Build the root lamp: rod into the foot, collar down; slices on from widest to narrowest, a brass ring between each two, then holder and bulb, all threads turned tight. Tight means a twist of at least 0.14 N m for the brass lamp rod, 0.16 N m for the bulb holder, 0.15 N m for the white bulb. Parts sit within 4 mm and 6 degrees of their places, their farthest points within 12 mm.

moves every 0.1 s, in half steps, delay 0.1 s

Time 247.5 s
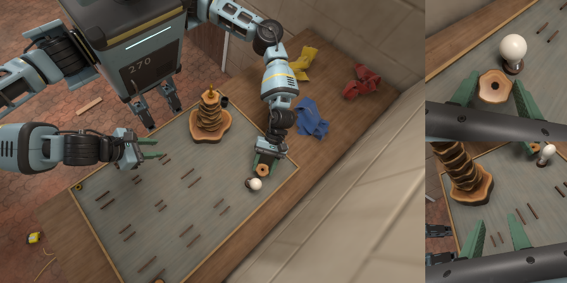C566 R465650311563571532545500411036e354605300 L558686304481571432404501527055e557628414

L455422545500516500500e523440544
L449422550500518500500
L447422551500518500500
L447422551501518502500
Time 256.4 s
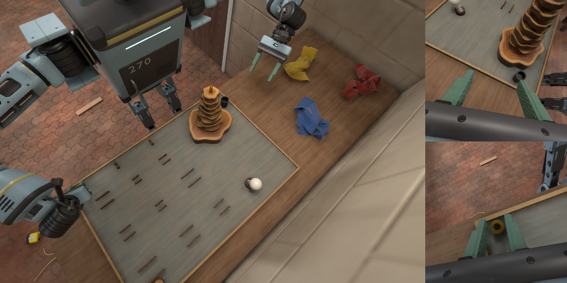C566 R383693289464573558585500553022e349620301 L554650388461571441417500555070e559616495

hold
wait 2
R500496500
R502474500e495488503
R509448504500502500500
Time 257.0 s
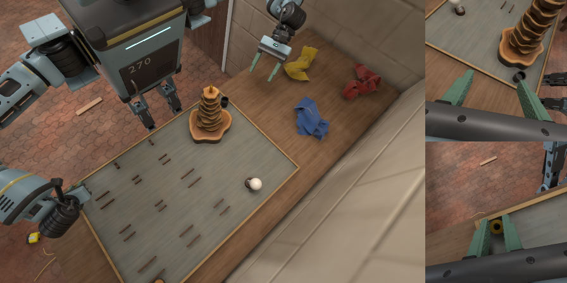C566 R383692289463573558585500553021e349619301 L554650388461571441417500555070e559616495

R536440521500508500500
R561444537502514500500
R580446545502518500500
R585448549500520500500e523478489
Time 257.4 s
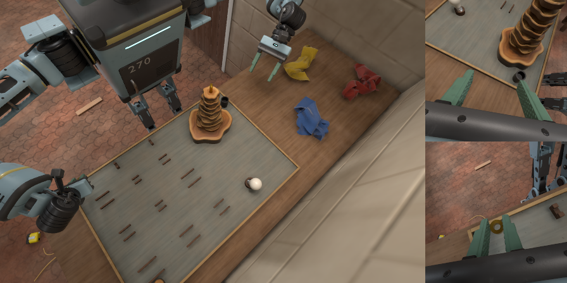C566 R393680294468573560588500547021e348616301 L554650388461571441417500555070e559616495

R587450551500520500500
R587450551500520500500
R587452551502520499500
R587452549502520499500
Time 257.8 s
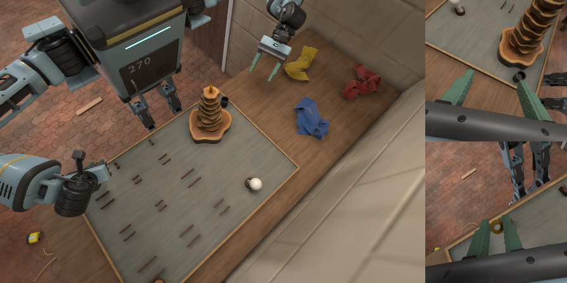C566 R412669305477573564594501534021e354612299 L554650388461571441417500555070e559616495

R587452549500520500500e538472488
R587450549500520500500e542468489
R587450549500520498500e545470490
R587450549500520498500e545470492
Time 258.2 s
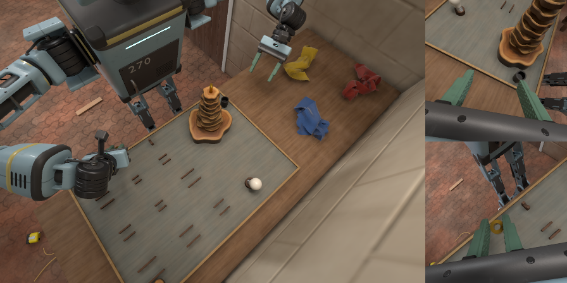C566 R431658316486573567598501519021e363606296 L554650388461571441417500555070e559616495

R587450549500520500500e551470493
R587450549500520500500e550470495
R587452549502520499500e552470498
R587454549502520499500e555468501
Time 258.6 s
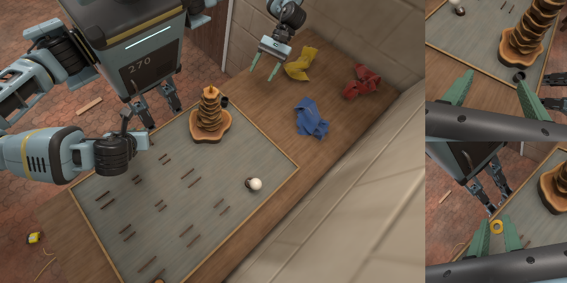C566 R450647327496574568600501504021e374599294 L554650388461571441417500555070e559616495

R587450549500518498500e556462505
R585452549500518500500
R588450547500520500500
R587450549500520498500e560464514
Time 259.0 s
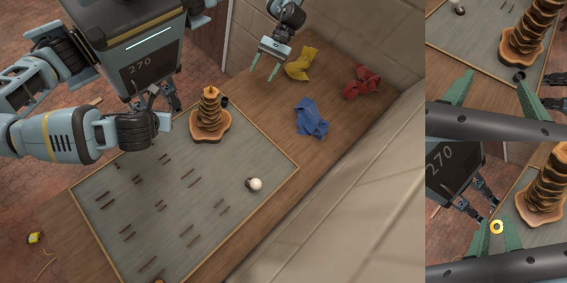C566 R469636338506573568600501490021e387592295 L554650388461571441417500555070e559616495

R585450549500520498500e559460522
R586452547499520498500e562462525
R587456549500520500500e565468528
R587456549500518498500e566464534
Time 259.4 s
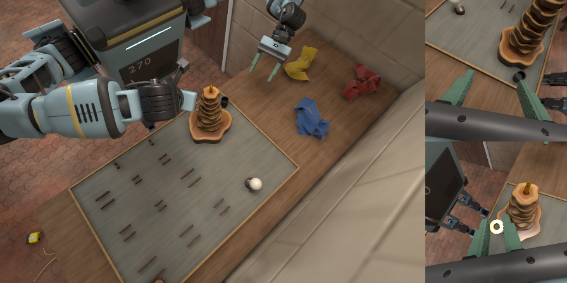C566 R489625349516574566597501475021e401584299 L554650388461571441417500555070e559616495

R578474545500512500500
R567490538
R546510525
R522518511
